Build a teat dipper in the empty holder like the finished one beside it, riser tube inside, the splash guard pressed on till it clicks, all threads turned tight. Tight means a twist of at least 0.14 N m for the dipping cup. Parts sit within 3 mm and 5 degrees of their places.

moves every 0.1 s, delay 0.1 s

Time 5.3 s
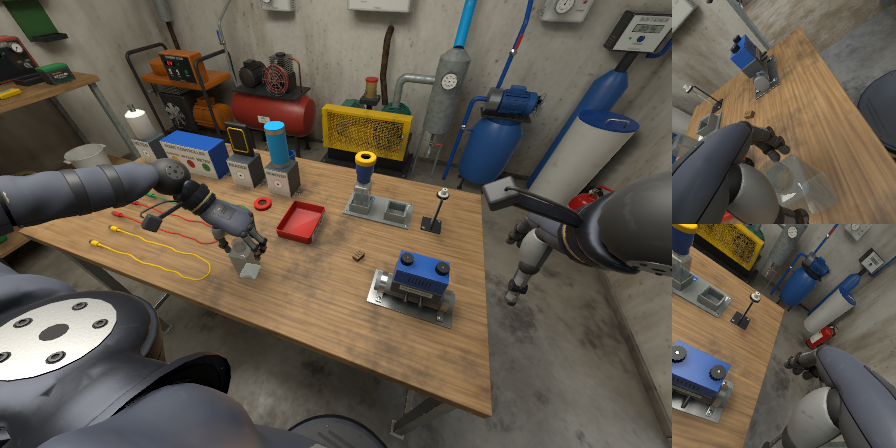C546 R568586304500600500547500588096t515488623i521606624m504606625r487607622l472604602e626536238 L443629343500600500401500517063t515492625i524413626m506415626r490460566l479461560e377555290

Lt500497500i500503500
Lt500497500i500503500m501506500
Lt500497500i500504500m501506500
Lt500496500i500504500m500506500
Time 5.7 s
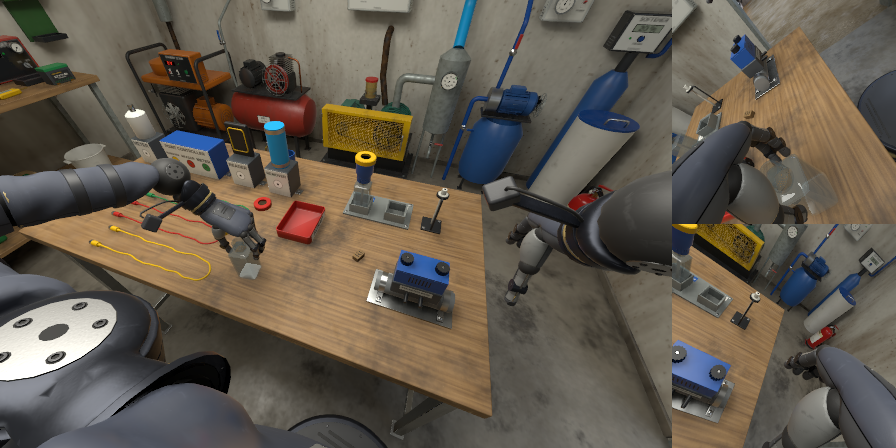C546 R568586304500600500547500588096t515488623i521606624m504606625r487607622l472604602e626536238 L443629343500600500401500517054t515489625i524417626m506422626r490460566l479461560e377555290

Li500504500m500506500
Lt500501500i500506500m500501499
hold
Li500506500
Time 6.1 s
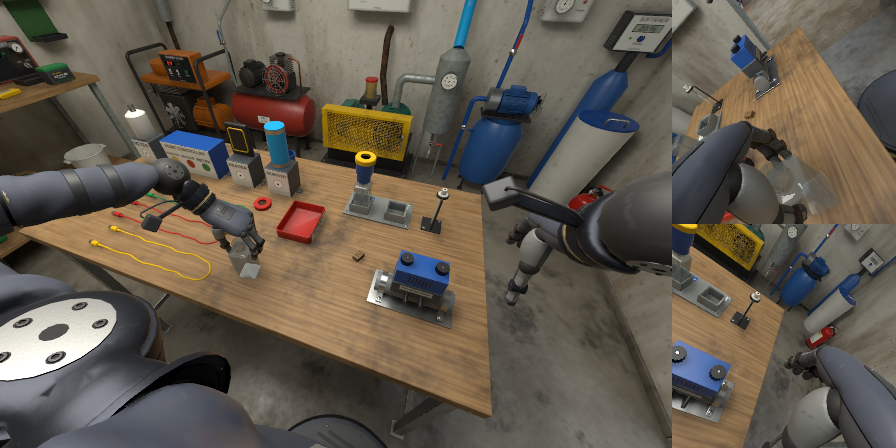C546 R568586304500600500547500588096t515488623i521606624m504606625r487607622l472604602e626536238 L443629343500600500401500516049t515488625i524422626m507426626r490459566l479461560e377555290

Li500507500
Li500504500
L500500499t501494499i500502499m500502499
Lt501488499i499504499m500505499r500500497l500500497
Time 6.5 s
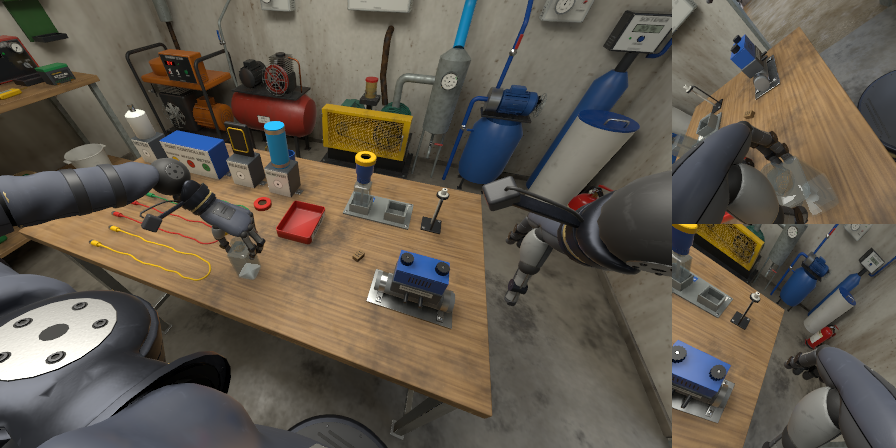C546 R568586304500600500547500588096t515488623i521606624m504606625r487607622l472604602e626536238 L443629343500600500401500516048t515490625i524428626m507426625r490460566l479461560e377555290

Lt501485498i499506498m500506498l501500497
Lr500500497
L501495501t501485499i499509499m499507499r500500497l501499498
L504486501500499500500i499509499l500500498
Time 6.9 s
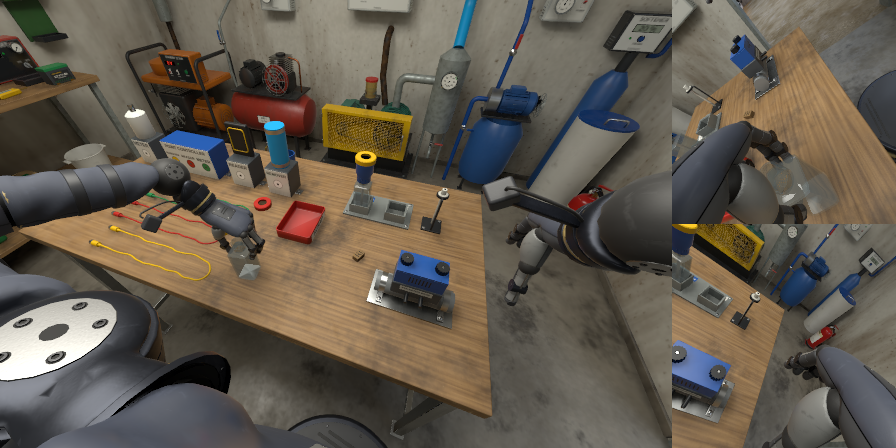C546 R568586304500600500547500588096t515488623i521606624m504606625r487607622l472604602e626536238 L443629343500600500401500517045t515487624i524427625m507427625r490460563l479461557e377555290

L514482503500495500500r500500497l500500498
L527484506500490500500r500500497l500500498
L540487510500487500500
L548488513500484500500r499499497l500499498
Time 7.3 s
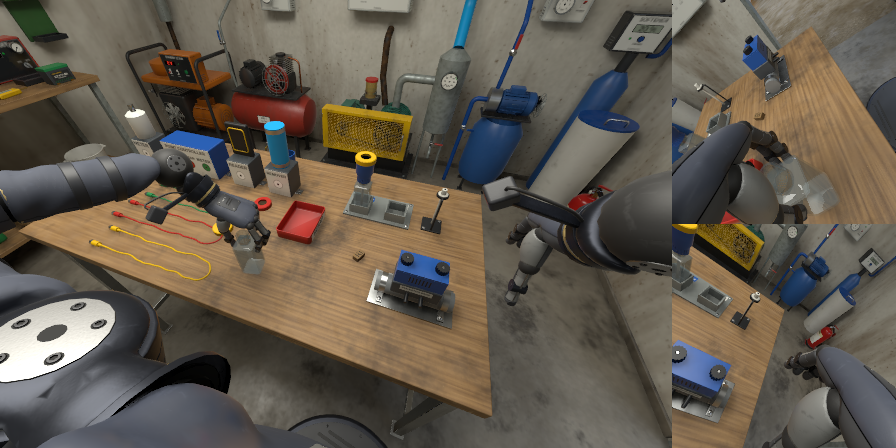C546 R568586304500600500547500588096t515488623i521606624m504606625r487607622l472604602e626536238 L450623344500600500400500509045t515488625i524428626m506427625r491460560l479460554e378555291

L551488514500482500500
L552487514500482500500
L551487514501482500500t500485498r500499499l500499499
L551488515501482500500
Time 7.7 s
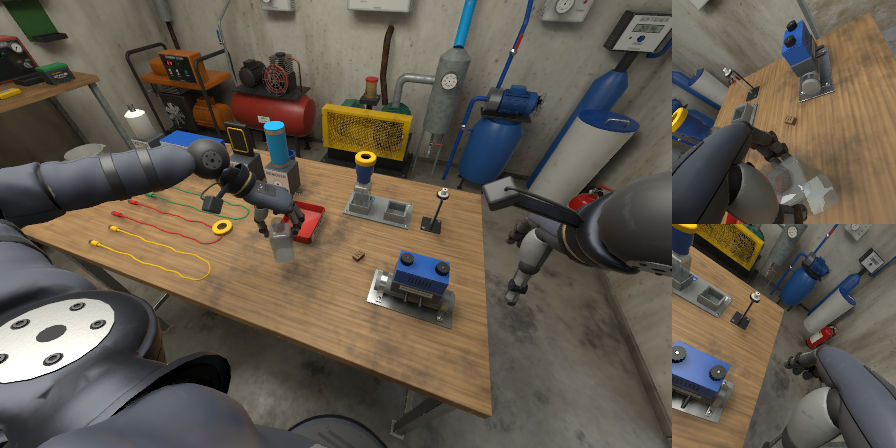C547 R568586304500600500547500588096t515488623i521606624m504606625r487607622l472604602e626536238 L471618350500600499401500484045t515488625i524428626m506427625r490459557l478459552e384560303

L551488517500482500500e530508537
L550489519500481500500m500507498r500498499
L550489520500481499500
L549490520500481499500
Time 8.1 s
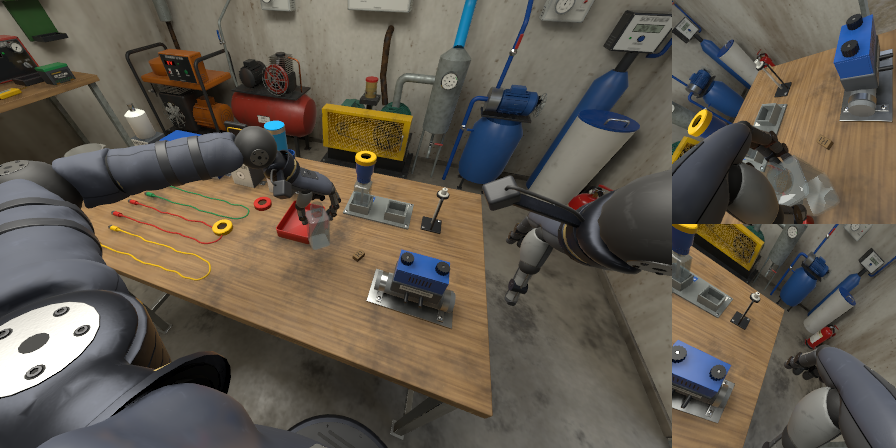C547 R568586304500600500547500588096t515488623i521606624m504606625r487607622l472604602e626536238 L493612358499600500409499458045t514488624i524428626m506427625r490458556l478458551e397564319

L548491523500481500500
L547492525500481500500
L546493527500482500500
L544493530501482500500
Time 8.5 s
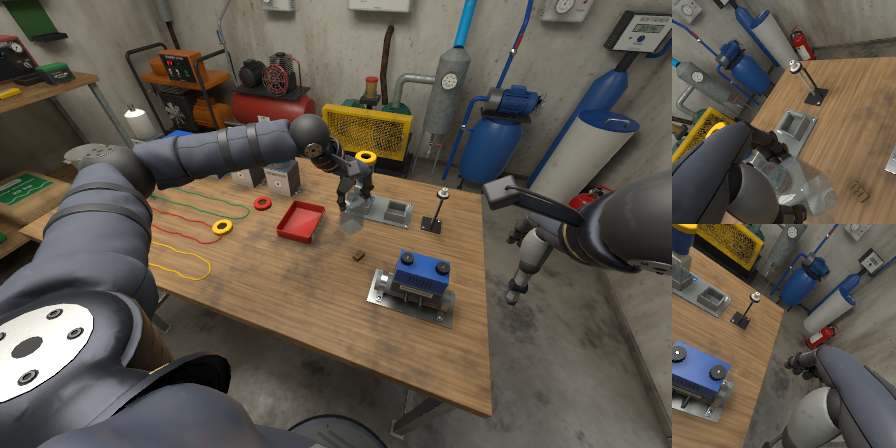C546 R568586304500600500547500588096t515488623i521606624m504606625r487607622l472604602e626536238 L514608368500600499424500435045t514488624i524428626m506427625r490457556l478458551e417566333

L542494533501481500500e553497516
L541496534500481500500e555495512
L540498535500482500500e557496508
L539501535500482500500e559495504
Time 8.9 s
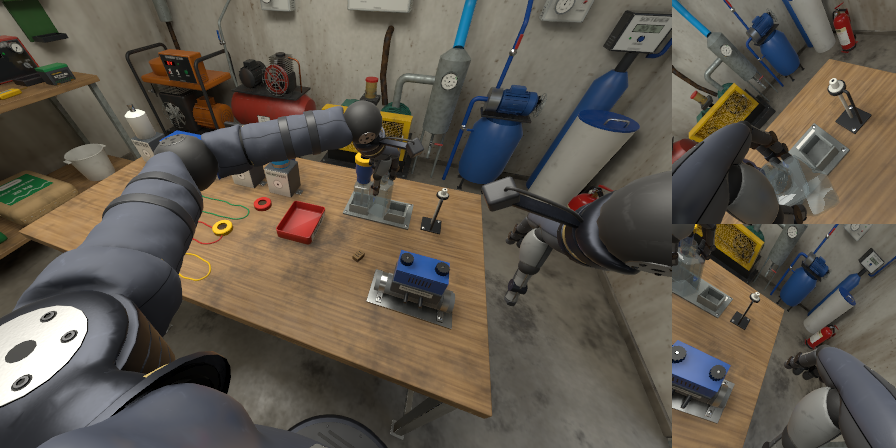C547 R568587304500600500547500588096t515488623i521606624m504606625r487607622l472604602e626537238 L533606382500600500445500417045t514488624i523428626m506427625r490457556l478458551e441565340

L533508530500485500500
L524518522501489500500
L513525513501493500500
L504523506
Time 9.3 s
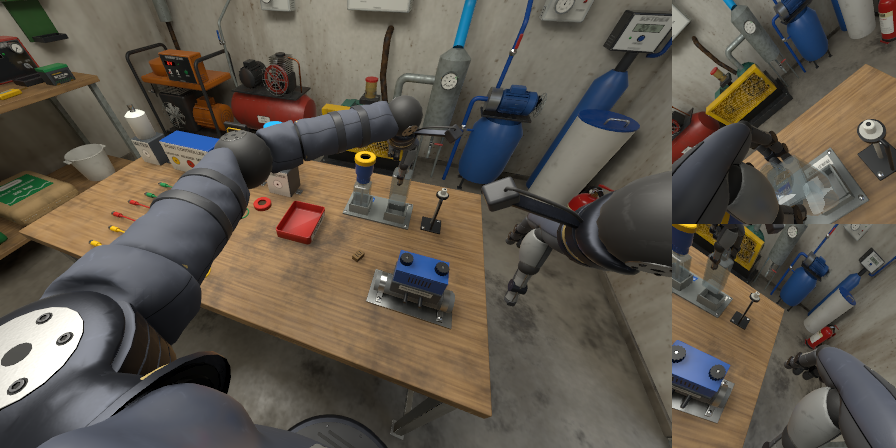C546 R568587304500600500547500588096t515488623i521606624m504606625r487607622l472604602e625536238 L547609395500600500464500407045t514488624i524428626m506427625r490457556l478458551e463565340

L499515502
L498506500
hold
hold
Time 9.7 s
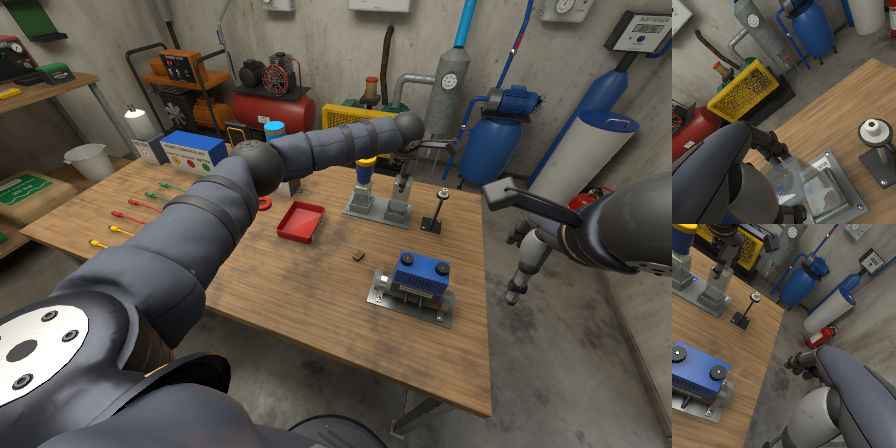C547 R568586304500600500547500588096t515488623i521606624m504606625r487607622l472604602e626536238 L549615396500600500466500406045t514488624i524428626m506427625r490457556l478458551e466568340

L500501500
L500505503499499501500
L500510505
L500512503499500501500
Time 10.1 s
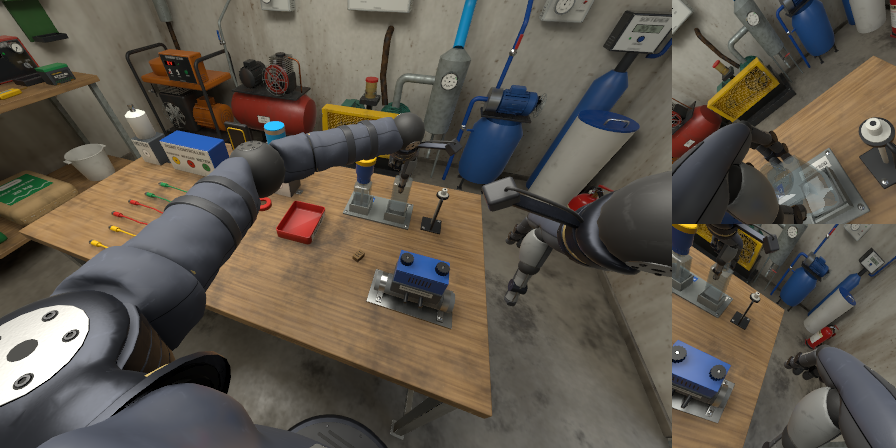C546 R568586304500600500547500588096t515488623i521606624m504606625r487607622l472604602e626537238 L549617397499600499467499406045t514488624i524428626m506427625r490457556l478458551e467568340

L500511501
L500511500
L500512500
L500513500
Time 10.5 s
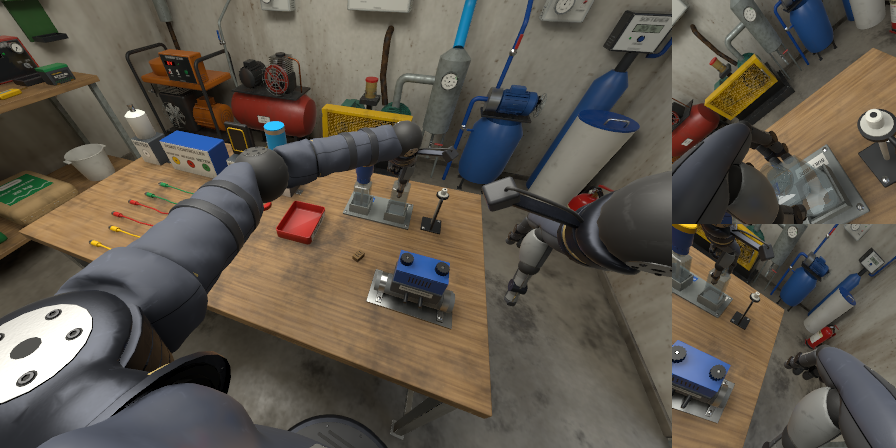C546 R568586304500600500547500588096t515488623i521606624m504606625r487607622l472604602e626536238 L549622398499600499467498406045t514488624i523428626m506427625r490457556l478458551e468571339

L500512500
L499510499
L499506500
L500503500
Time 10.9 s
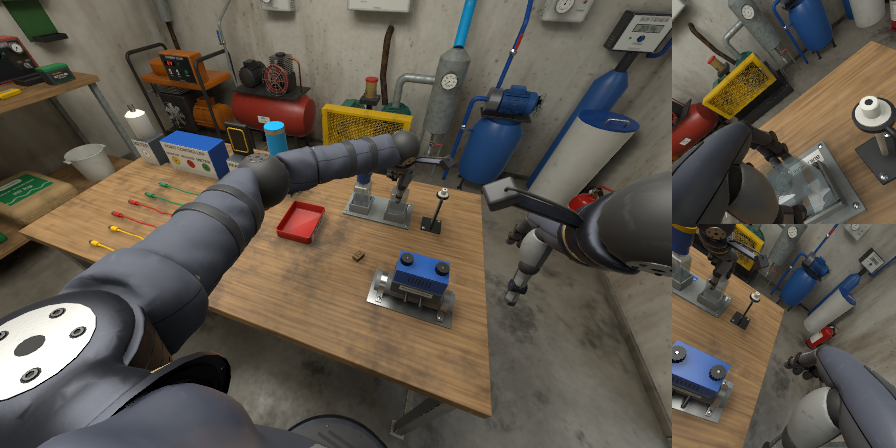C547 R568586304500600500547500588096t515488623i521606624m504606625r487607622l472604602e626536238 L548627397499600499467499406045t514488624i523428626m506427625r490457556l478458551e468573339

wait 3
Lt501492499i500504499m500503499
L499501500t500499500i500499500m500500501
Lt500501500i500498500m500498500
Lt500502500i500497500m500497500
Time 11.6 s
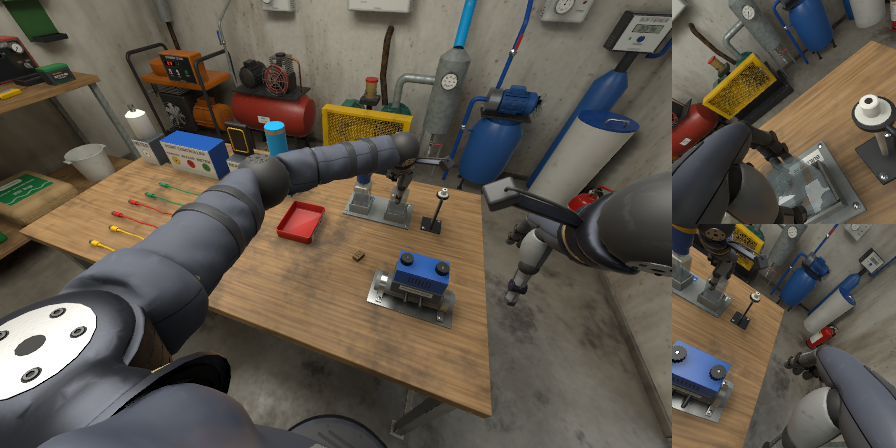C546 R568586304500600500547500588096t515488623i521606624m504606625r487607622l472604602e626537238 L548627398499600499467499406047t514490624i524427626m506427626r490457556l478458551e468574339

L500500500t500503500i500496500m500496500
Lt500507500i500489500m500490500r500501502l500501501
Lt500505500i500488500m500489500r500504504l500501504
Lt501501500i500492500r500501505l500501503
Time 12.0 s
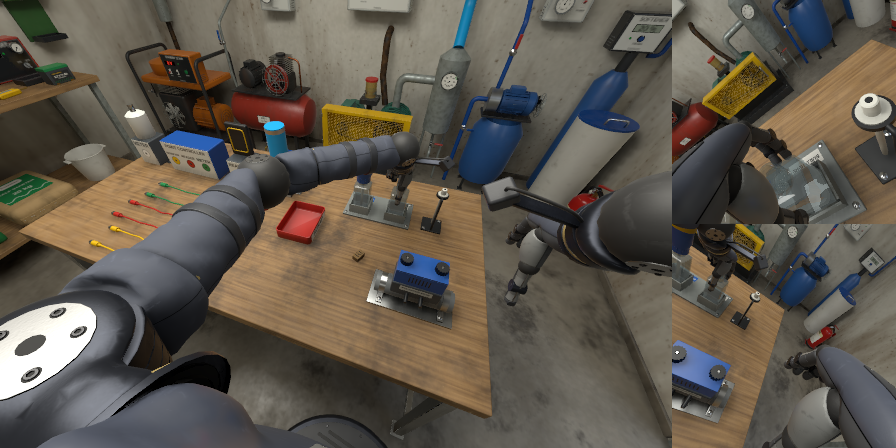C547 R568586304500600500547500588096t515488623i521606624m504606625r487607622l472604602e626537238 L548627397499600499467498406061t514495624i524418626m506419625r490458557l478459552e468574339

Lt501497500m500497500r500501503l501501505
Lr500499504l501501504
Ll501501504
Lr500500503l500500502
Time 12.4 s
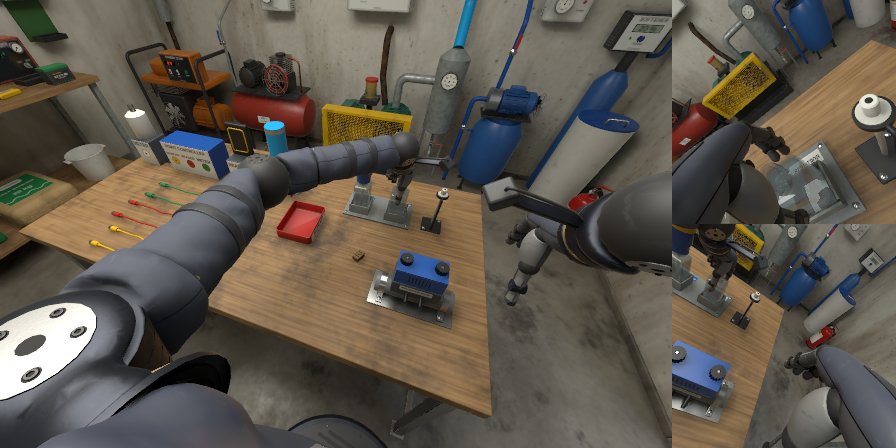C546 R568586304500600500547500588096t515488623i521606624m504606625r487607622l472604602e626536238 L548627397499600499467498406064t515493624i524413626m506414625r490459563l479461558e468574339

L500495500l500500501
L500488500
L503484499r500501501
L509486496
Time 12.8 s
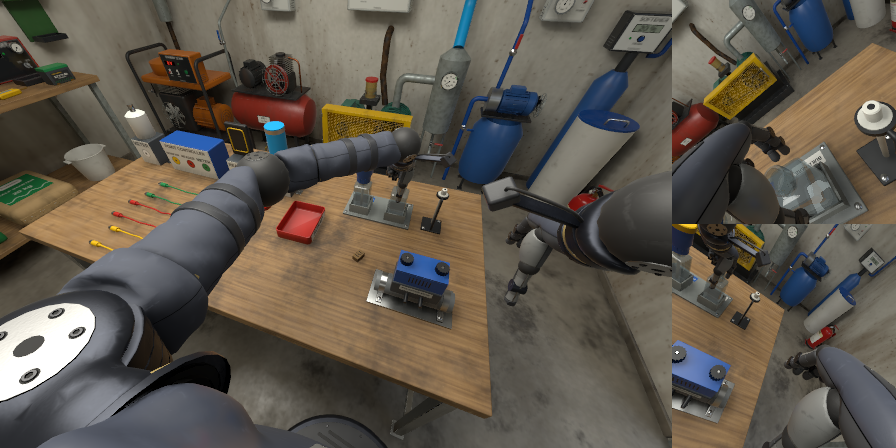C547 R568586304500600500547500588096t515488623i521606624m504606625r487607622l472604602e626536238 L549624398499600499467499406064t515493624i524413626m506414625r490459565l478461559e468573339

L520487491500499500500r500500501e517489498
L531484487r500500501
L537480484501499499500
L537478484
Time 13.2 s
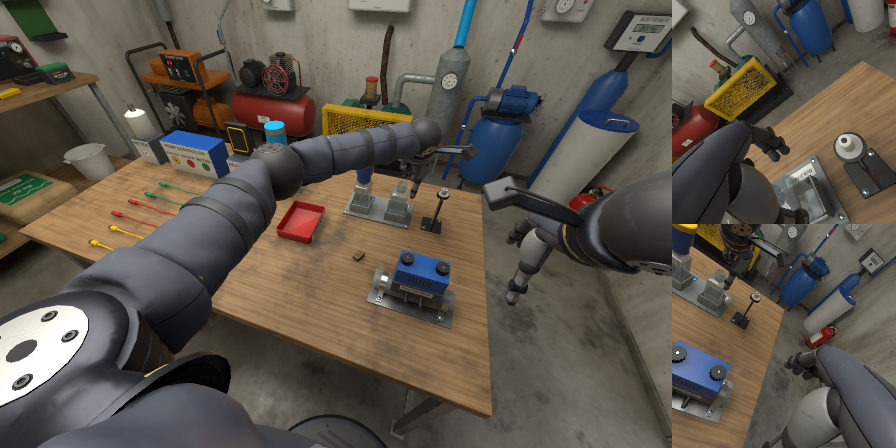C547 R568586304500600500547500588096t515488623i521606624m504606625r487607622l472604602e626536238 L559617393499600499468499405064t515493624i524413626m506414625r490460566l478461559e475568338

L533479486
L527481488
L521485491500499500500
L515490494
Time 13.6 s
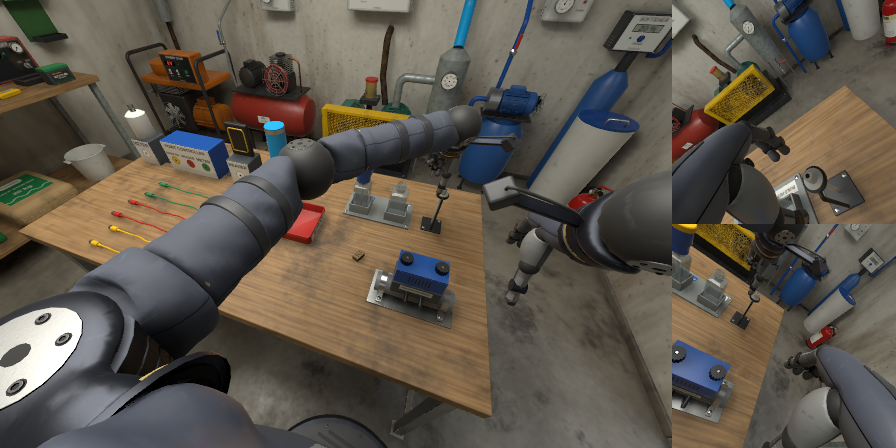C546 R568586304500600500547500588096t515488623i521606624m504606625r487607622l472604602e625536238 L572609388500600499468499405064t515493624i524413626m506414625r490460566l478461559e488564334

L509495496
hold
hold
hold
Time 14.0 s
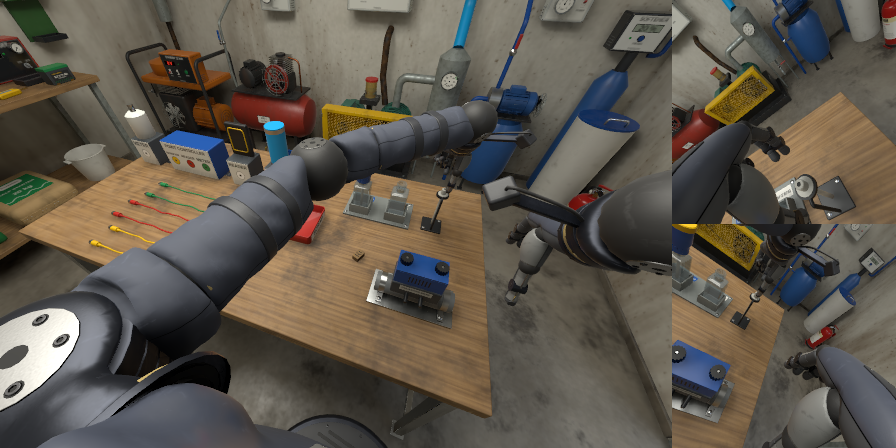C546 R568586304500600500547500588096t515488623i521606624m504606625r487607622l472604602e625536238 L575607386500600499469499405064t515493624i524413626m506414625r490460566l478461559e493562331

hold
L500505500t500491500i500506499m500508500
L500511500t500488500i500510500m500512500
L500516500t500488500i500511500m500512500
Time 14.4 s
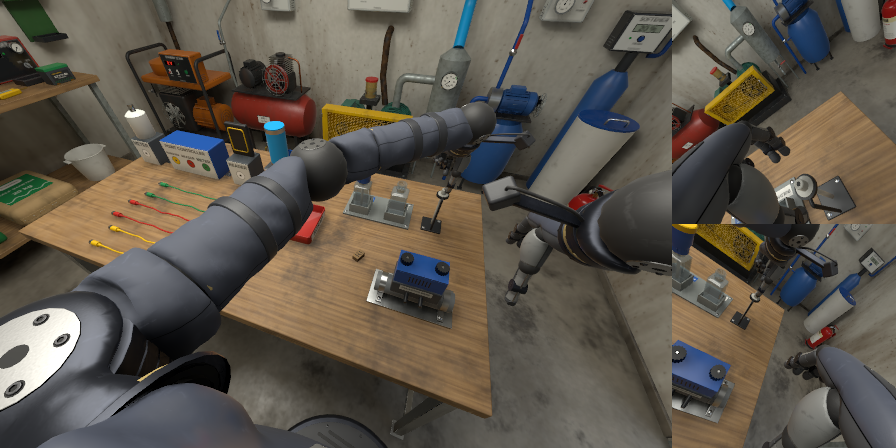C546 R568586304500600500547500588096t515488623i521606624m504606625r487607622l472604602e626536238 L575608387500600499469499405055t515488624i524417625m506418625r490460566l478461559e493563331

L500517500t500490500i500512500m500505500
L500514500t500498500i500506500m500505500
L500510500t500498500i500504500m500504500
Lm500502500
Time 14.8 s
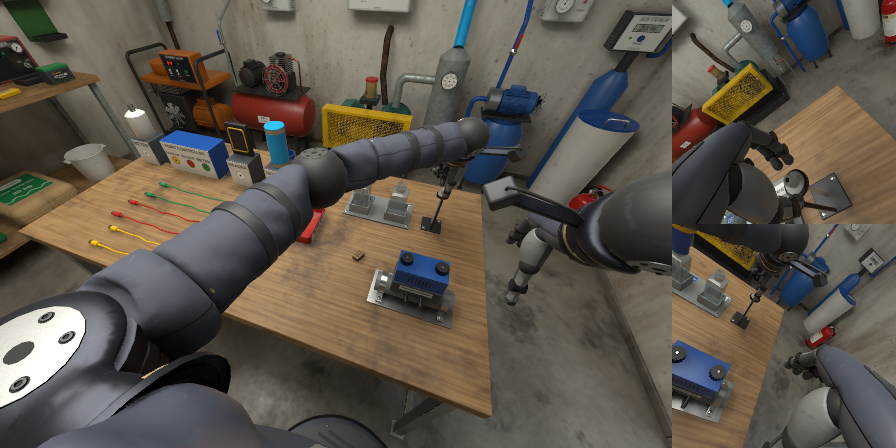C547 R568586304500600500547500588096t515488623i521606624m504606625r487607622l472604602e626536238 L575615386500600499469499405035t515478624i524429626m506428625r490460566l478461559e493566331

L500501500t500493499i500505499m500502499r500500498l500500499
Lt500498500i500502500m500501500r499500500l501500500
Li500499500
Lt500498500i500503500m500503500r500500501l500500501
Lt500496500i500505500m500505500
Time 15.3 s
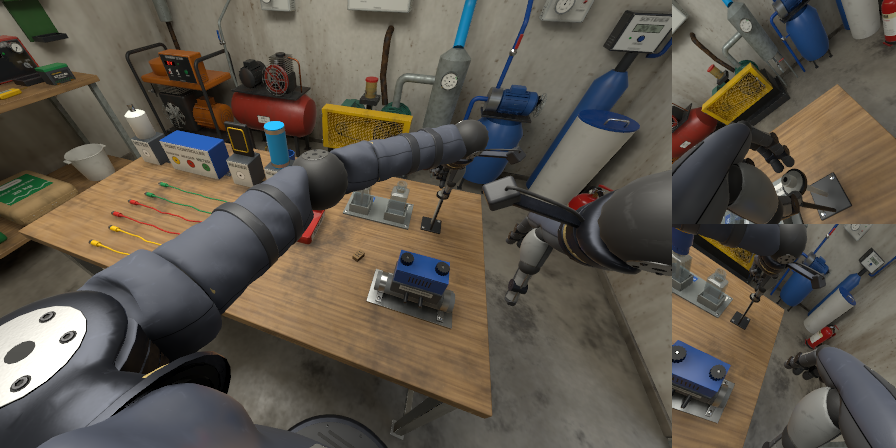C546 R568586304500600500547500588096t515488623i521606624m504606625r487607622l472604602e626536238 L575615387500600500469499405029t515475624i524432625m506431625r490460566l479461559e493567331

Lt500495500i500505500m500505500
Lt500496500i500505500m500505500
Lt500496500i500505500m500505500
Lt500496500i500505500m500505500
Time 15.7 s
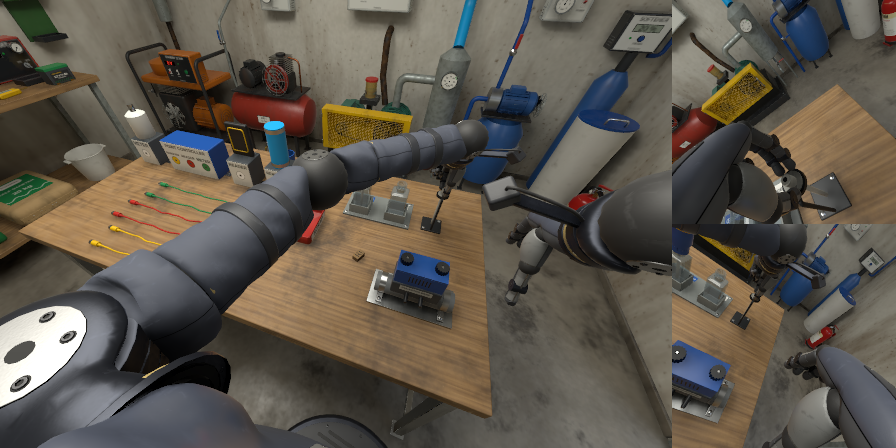C546 R568586304500600500547500588096t515488623i521606624m504606625r487607622l472604602e626536238 L575615387500600500469499405018t515470624i524438625m506437625r490460566l478461560e493567331

Lt500496500i500505500m500505500
Lt500496500i500506500m500505500
Lt499496500i500506500m500505500
Lt500499500i500503500m500501500
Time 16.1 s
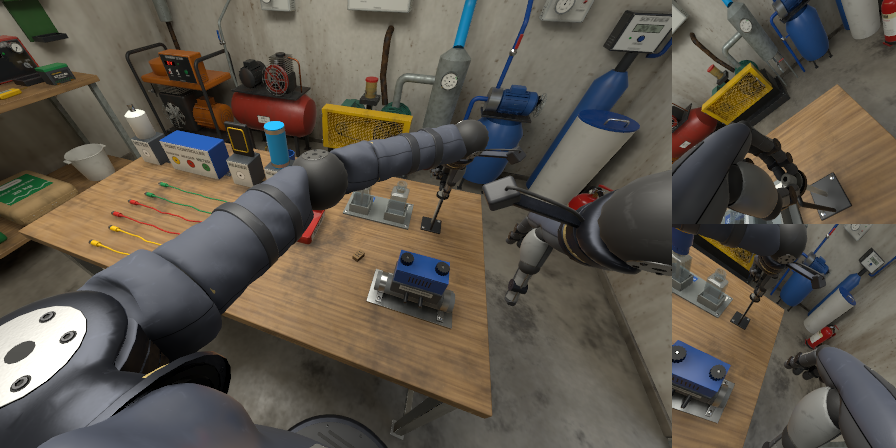C546 R568586304500600500547500588096t515488623i521606624m504606625r487607622l472604602e626536238 L575615387500600500469499405008t516466625i524444626m506442626r490460566l478461560e493567331

Lt500494498i499502499m500502498r500500499l501500499
Lt501489496i499503498m500504497r500500497l501500497
L499499500t501487496i499504498m500506497
L499492500i499505498r500500497l501500497
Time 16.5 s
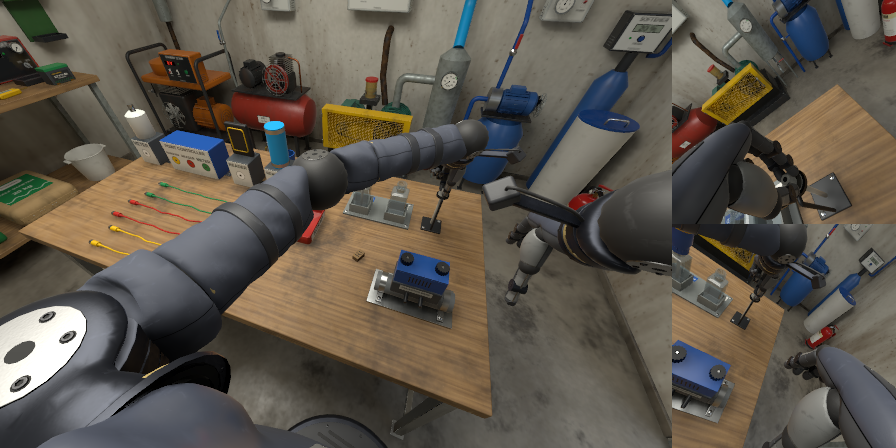C546 R568586304500600500547500588096t515488623i521606624m504606625r487607622l472604602e626536238 L575615387500600500469499405006t515465624i524446626m506443625r490460565l479461558e493567331

L500482500i498506498r500500497
L500472499m499507497r500500497l500500498e498483501
L500464499r500500497l500500498
L500456500
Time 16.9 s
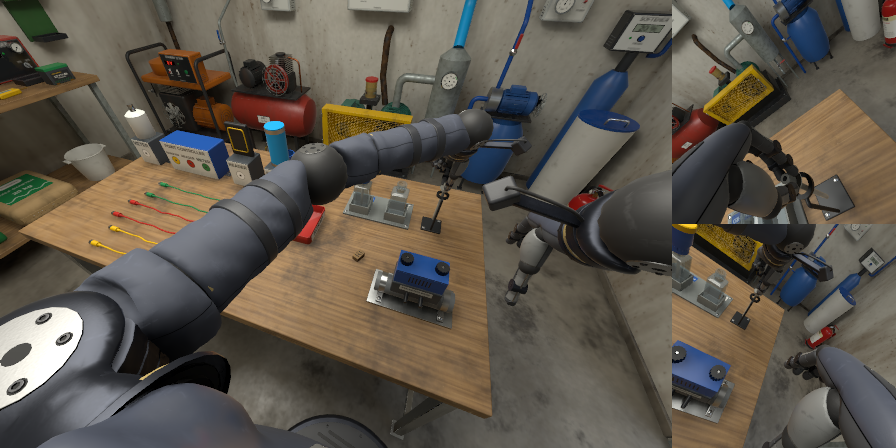C547 R568586304500600500547500588096t515488623i521606624m504606625r487607622l472604602e626536238 L575609386500600499469499405005t515465624i524446626m506443625r490460561l479461555e493563331

L500451500r500499497l500499498
L498448501
L495451501
L480463506r500499499l500499498
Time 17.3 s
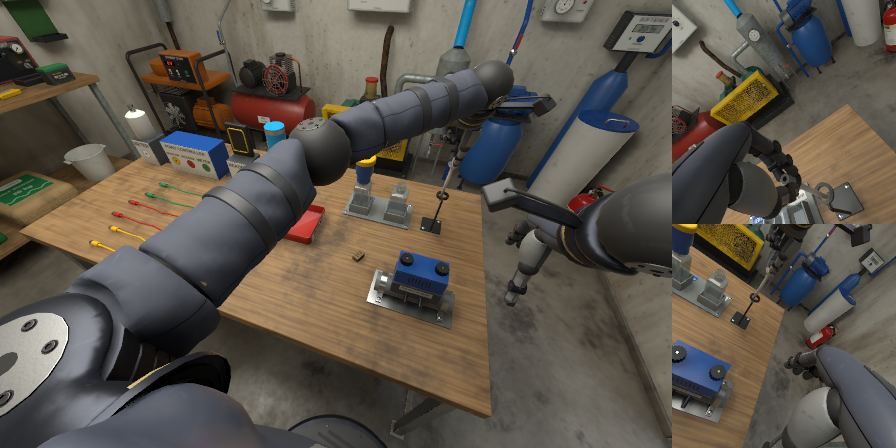C546 R568587304500600500547500588096t515488623i521606624m504606625r487607622l472604602e626537238 L575588387500600500469500405005t515465624i523446626m506443625r490459558l479460553e494553330

L464477513e465490515
L454488517e457496519
L453495517500500500500r499499499l500499500e455501516
L460501514
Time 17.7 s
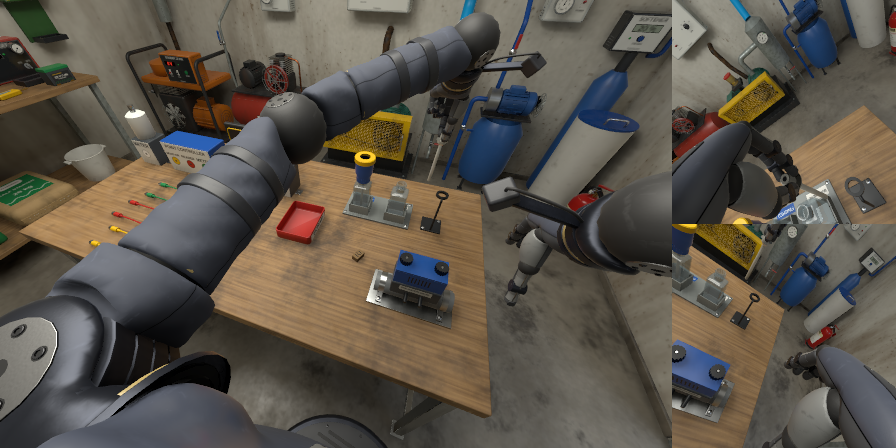C546 R568587304500600500547500588096t515488623i521606624m504606625r487607622l472604602e625537238 L562576391500600500469500405005t515465624i523446626m506443625r490459557l478459551e483548335

L470505511
L484510506
L494513502
L498509500
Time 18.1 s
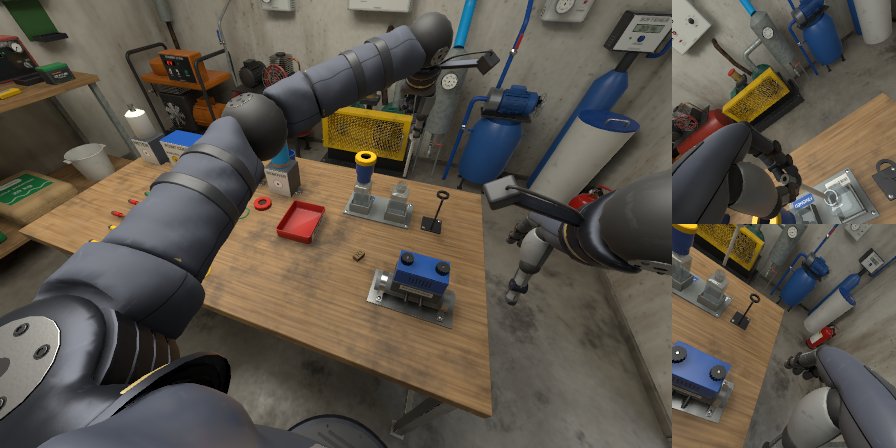C546 R568586304500600500547500588096t515488623i521606624m504606625r487607622l472604602e626536238 L549578396500600500469500405005t515465624i523446626m506443625r490458556l478458551e470550339

L499503500
hold
hold
L501507499501500499500
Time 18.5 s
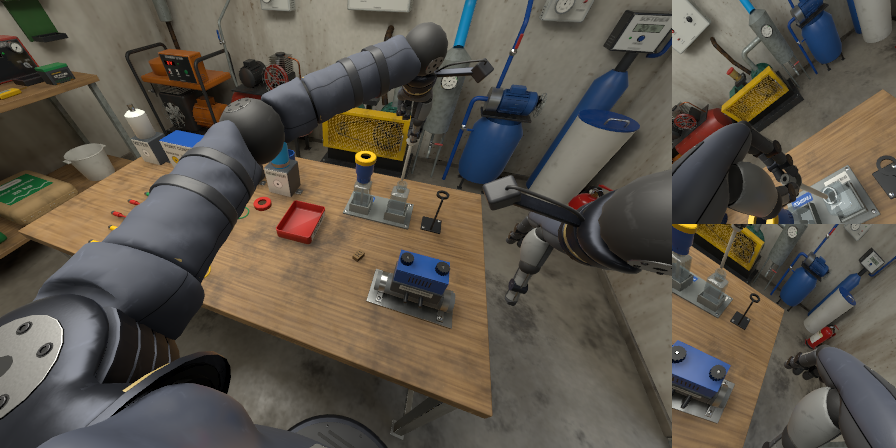C546 R568586304500600500547500588096t515488623i521606624m504606625r487607622l472604602e626536238 L548580396500600500469500405005t515465624i523446626m506443625r490458556l478458551e469551339

L501514499503500499500
L500518500
L500519500
L500525499
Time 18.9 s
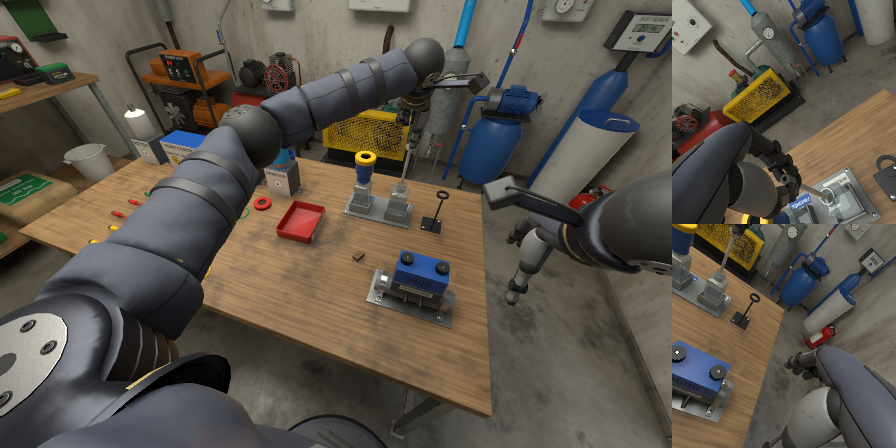C547 R568586304500600500547500588096t515488623i521606624m504606625r487607622l472604602e626536238 L548585396501600503469503405005t515465624i523446626m506443625r490458556l478458551e467554340

L500530499e495512501
L500535500
L500537500500500499500
L500535500
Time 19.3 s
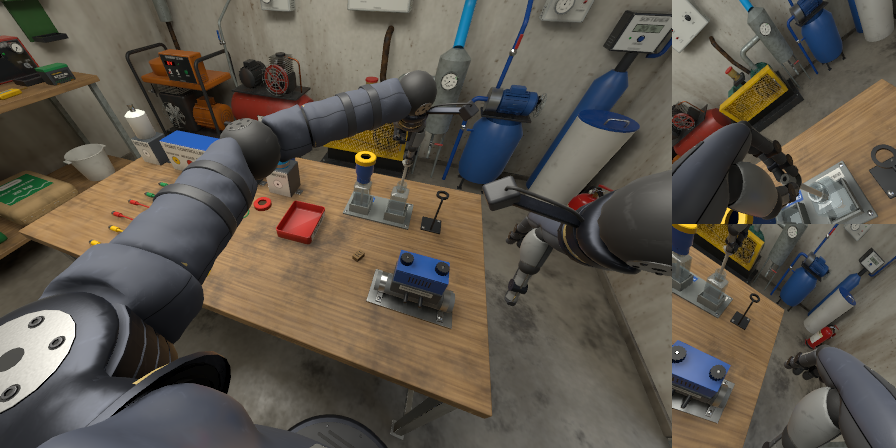C546 R568586304500600500547500588096t515488623i521606624m504606625r487607622l472604602e626536238 L548598396501600503469503405005t515465624i523446626m506443625r490458556l478458551e466560340

L500528500
L500521500
L500515499
L500509500
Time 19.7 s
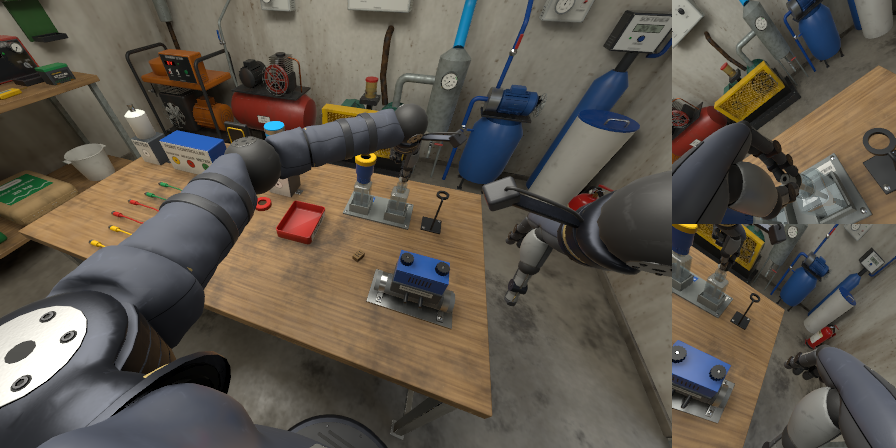C547 R568586304500600500547500588096t515488623i521606624m504606625r487607622l472604602e626536238 L548611396501600503469503405005t515465624i523446626m506443625r490458556l478458551e465567340

L500506500
hold
hold
hold
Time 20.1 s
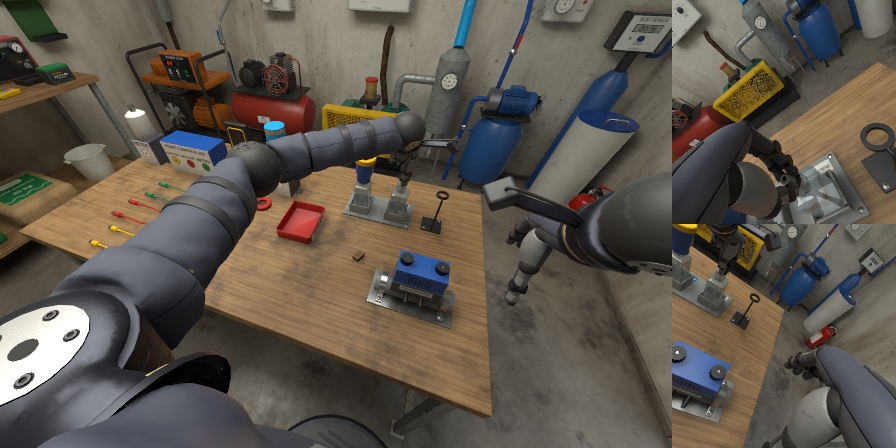C546 R568586304500600500547500588096t515488623i521606624m504606625r487607622l472604602e626536238 L549614396502600503469503405005t515465624i523446626m506443625r490458556l478458551e465569340

Lt500492497i499504498m500504498r500499499
Lt500497499i500501499m500501499r500499500
Lt500501500i500499500m500499500r500501500
Lt500502500i500498500m500498500r500501500
Lt500503500i500497500m500497500
Lt500504500i500496500m500496500
Lt500511500i501484500m500487500r500500503l501502502
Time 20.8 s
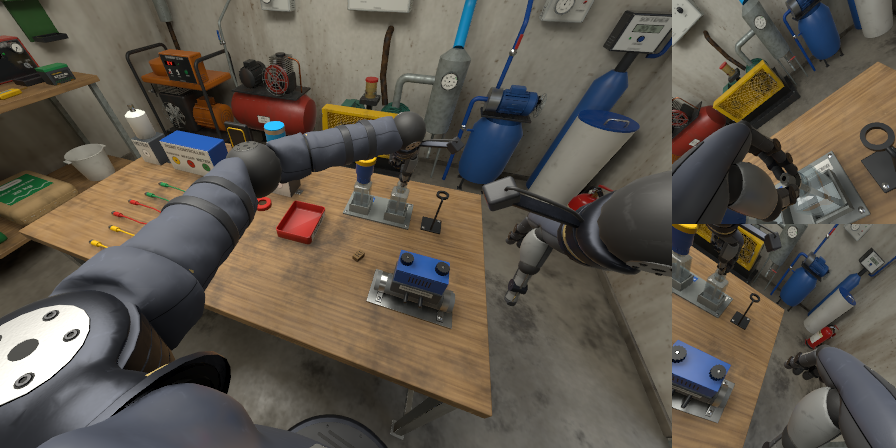C546 R568586304500600500547500588096t515488623i521606624m504606625r487607622l472604602e626536238 L548614396501600503469503405010t515467624i524444625m506441625r490458556l478458551e465569340

Lt500518500i501476499m500480500r500501504l500501503
Lt500524500i501464497m500472499r500501507l500502505
Li499477499m500478499l500501503
Li499493501m500491500r500501505
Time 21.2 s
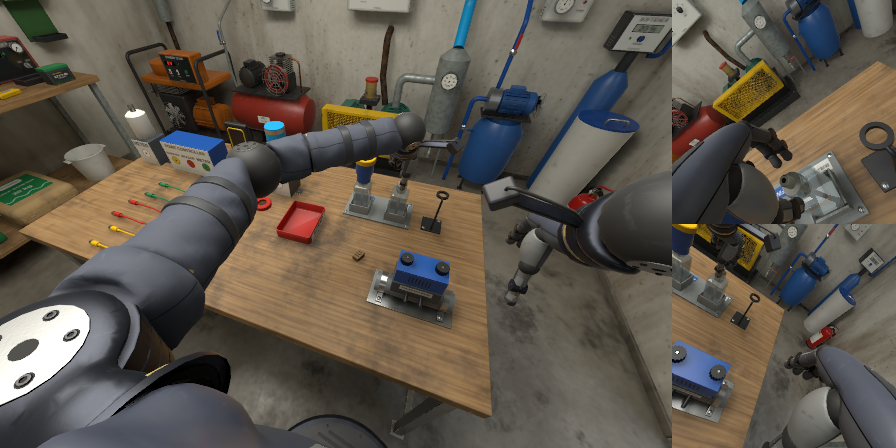C546 R568586304500600500547500588096t515488623i521606624m504606625r487607622l472604602e626536238 L548614396501600503469503405052t515485624i525417624m506419625r490459561l478460555e465569340

Li499503502m500500501r500500502l501500502
Li500504501r500500502
hold
Ll500500502
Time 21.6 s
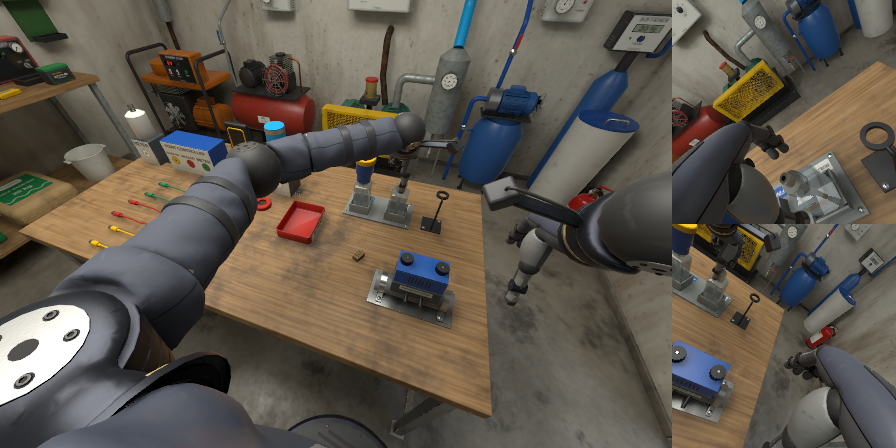C546 R568586304500600500547500588096t515488623i521606624m504606625r487607622l472604602e626536238 L548614396501600503469503405070t515495624i524411625m506410625r490460566l479460558e465569340

L500499500
L500497500
L500490500
L498482499
L491475494500499500500e490486503
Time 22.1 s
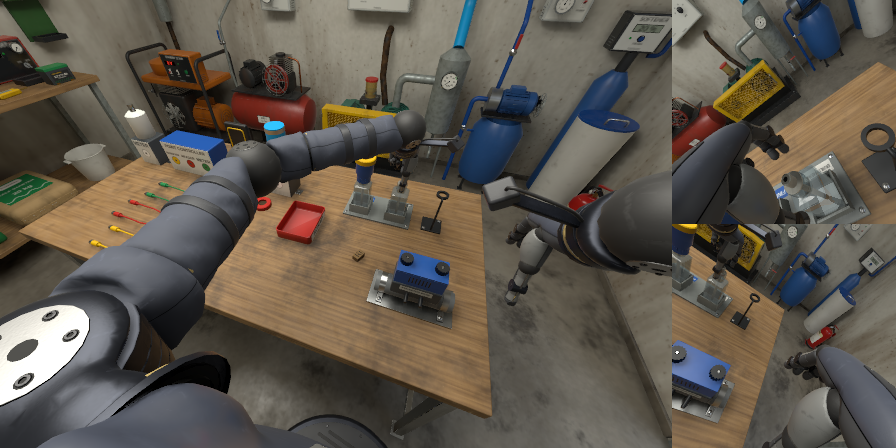C547 R568586304500600500547500588096t515488623i521606624m504606625r487607622l472604602e626536238 L548612396501600503469503405070t515495624i524411625m506410625r490460566l478460559e465568340

L482473488499498501500e480485503
L471475482499497501500e470488503
L464480477499496500500e464492502
L465484477498496500500e465494500
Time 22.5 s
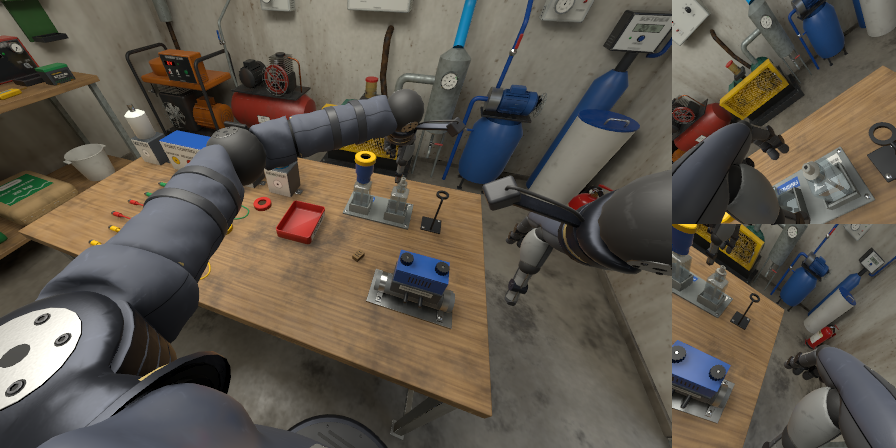C546 R568586304500600500547500588096t515488623i521606624m504606625r487607622l472604602e625536238 L541602391501600502472502404070t515495624i524411625m506410625r490460566l478460559e457563341

L470488480498497501500e472494499
L478491486499498501500
L485494490499498501500
L493496495
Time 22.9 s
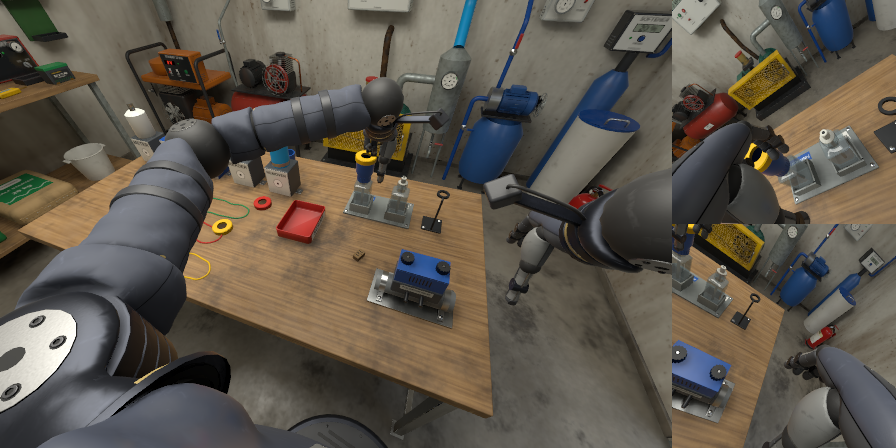C546 R568586304500600500547500588096t515488623i521606624m504606625r487607622l472604602e626536238 L528595383500600501476501403070t515495624i524411625m506410625r490460566l478460559e444560341

L498499498
hold
hold
Re500496500 L500500500e500500500
R500495500e500492500 L500496500e500496500
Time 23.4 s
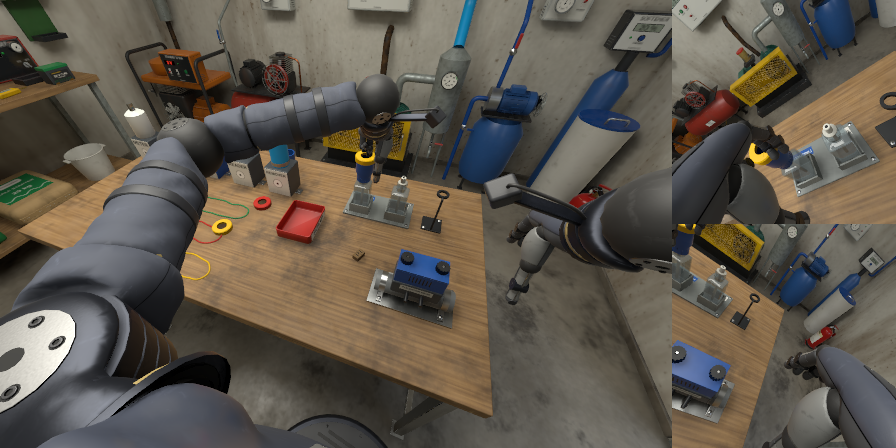C547 R568586304500600500547500588096t515488623i521606624m504606625r487607622l472604602e625536238 L526594381500600500478500403070t515495624i524411625m506410625r490460566l478460559e442559340

R500487500e500487500 L500488500e500488500
R500480500e500482500 L500480500e500481500
R500475499e500477499 L500474500e500477500
R500473499e499476499 L500473500e500477500
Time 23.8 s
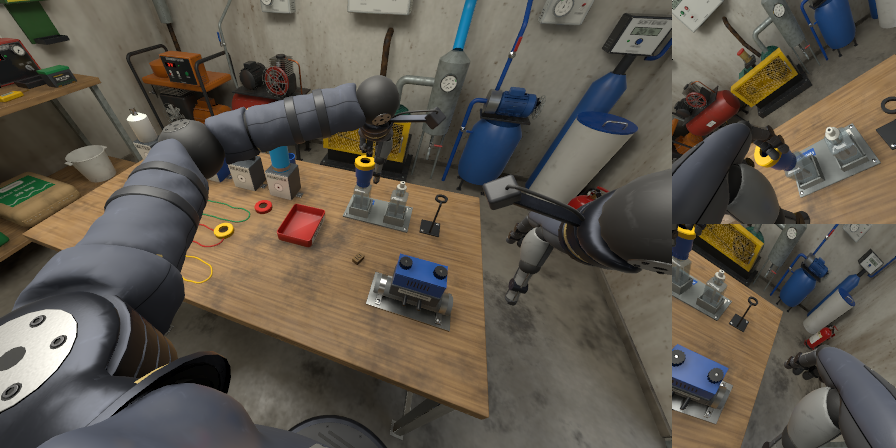C547 R568586304500600500547500588096t515488623i521606624m504606625r487607622l472604602e625536238 L526595381500600500478500403070t515495624i524411625m506410625r490460566l478460559e442560340

R500477500e500479500 L500477500e500479500
R500480500e500479500 L500479500e500480500
R500480500e500479500 L500480500e499479500
R500481500e500480500 L500482499e499480500
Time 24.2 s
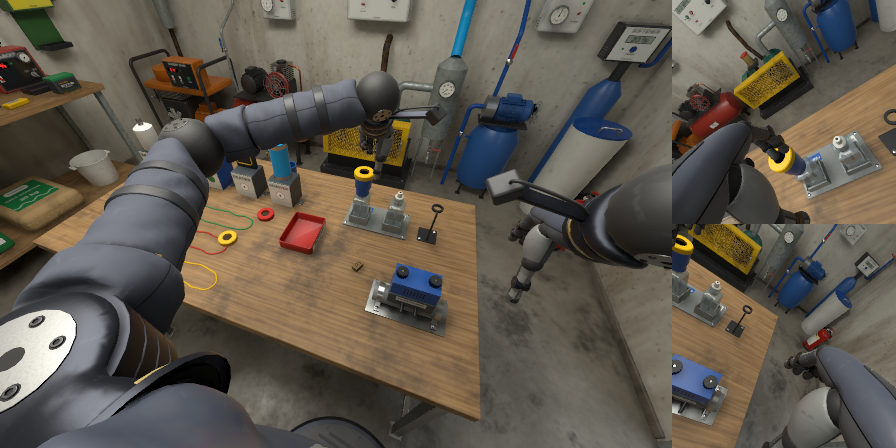C546 R569585304500600500547500588096t515488623i521606624m504606625r487607622l472604602e625535238 L526593381500600500478500403070t515495624i524411625m506410625r490460566l478460559e443559341

R500486500e500483501 L500487499e499483500
L500494500
hold
hold
